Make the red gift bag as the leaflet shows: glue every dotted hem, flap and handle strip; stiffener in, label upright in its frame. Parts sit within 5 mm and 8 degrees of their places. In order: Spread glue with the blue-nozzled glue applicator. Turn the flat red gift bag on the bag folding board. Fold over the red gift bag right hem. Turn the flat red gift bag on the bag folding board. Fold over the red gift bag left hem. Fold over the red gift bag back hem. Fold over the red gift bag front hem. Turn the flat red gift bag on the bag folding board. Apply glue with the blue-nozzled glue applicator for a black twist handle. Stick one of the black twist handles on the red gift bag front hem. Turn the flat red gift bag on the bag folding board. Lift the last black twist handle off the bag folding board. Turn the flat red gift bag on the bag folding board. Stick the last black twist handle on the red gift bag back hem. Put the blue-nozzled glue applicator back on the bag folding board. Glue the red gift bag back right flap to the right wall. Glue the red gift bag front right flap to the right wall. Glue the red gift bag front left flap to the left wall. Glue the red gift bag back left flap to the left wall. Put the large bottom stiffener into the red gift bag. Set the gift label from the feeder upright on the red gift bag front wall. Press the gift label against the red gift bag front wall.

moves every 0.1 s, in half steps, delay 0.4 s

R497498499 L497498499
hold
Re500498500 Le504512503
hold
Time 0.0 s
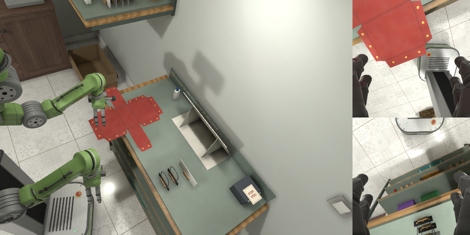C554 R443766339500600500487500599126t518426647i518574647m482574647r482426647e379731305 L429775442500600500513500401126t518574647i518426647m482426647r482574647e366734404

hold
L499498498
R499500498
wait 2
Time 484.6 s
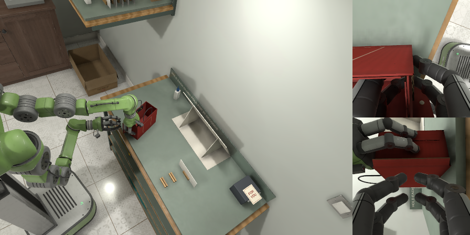C554 R452805447598500519500600500010t519487647i518513646m482513647r482487646e388801358 L474806436510599492436500423000t519506646i518493646m482495646r482506645e392745427

R518500492i500501500
R517498493
R516498496
R517498497
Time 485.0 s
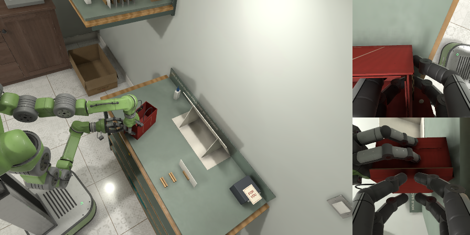C554 R457805444598500519500600500010t519487647i518513646m482513647r482487646e388802356 L474806436510599492436501423000t519506646i518493646m482495646r482506645e392745427

R515500498
R510500501
R505500502
R505498502m500501500
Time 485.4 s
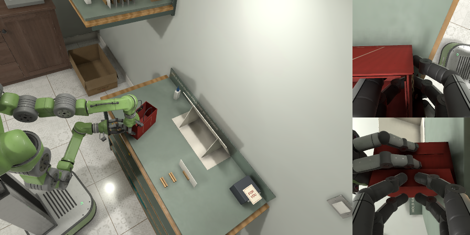C554 R461805443598500519500600500010t518487646i518513646m482513647r482487646e389802355 L474806436510599492436501423000t519506646i518493646m482495646r482506645e392745427

hold
hold
hold
hold
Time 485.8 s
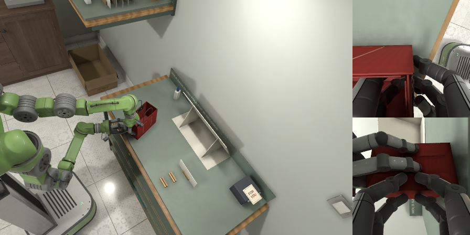C554 R463805443598500519500600500010t519487646i518513646m482512647r482487646e389802355 L474806436510599492436501423000t519506646i518493646m482495646r482506645e392745427

Rt500500501i500499501
hold
hold
hold
Lt499478487m500530481r500473484
hold
Rm500502501
Rt499499500
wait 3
Ri500501500
hold
Rt500499500
Rr500500501
hold
hold
Rm500502501
Ri500500499
hold
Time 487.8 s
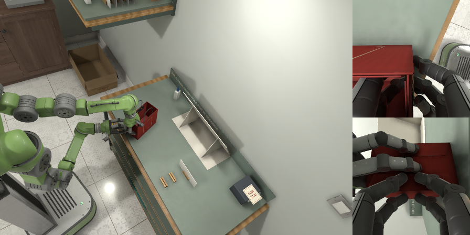C554 R463805443598500519500600500010t518487647i518513647m482513646r482487647e389802355 L475806436511599492436501423000t518506646i518493646m482495646r482506645e392745427

hold
Ri500500501r500499500
Ri500500501
hold
hold
Rr500499500 Lt500478487i500531481m500531480r500474484
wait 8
Rt499500500
hold
hold
Rt500500501
Rm500503501r500501500
hold
Rr500501500
Rm500502501r500499500
Rt500499500r500499500
hold
hold
hold
hold
hold
Rt500499500
Rm500502500
hold
hold
hold
hold
Rm500501501r500501500
hold
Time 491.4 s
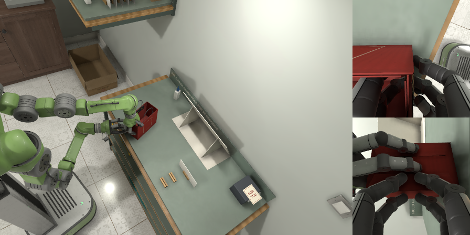C554 R463805443598500519500600500010t519487647i518513646m482513647r482487647e389802355 L475806436511599492436501423000t519506646i518493646m482495646r482506645e392745427

hold
Ri500501500 Lm500532479r500474485
hold
hold
hold
Rt499500500
hold
hold
hold
Rr500499500
Rm500500501
hold
hold
hold
hold
Rt500501500
hold
hold
hold
hold
hold
hold
hold
Rm500501500
hold
hold
Ri500499500
Rm500500499
hold
Rt500499500
Rm500500501r500501500
hold
hold
hold
hold
hold
Rt500500501 Lm500532478r500475486
Ri500501501
hold
hold
hold
Rt500499500
Ri500501500
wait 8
Ri500502500
hold
hold
Ri500500501
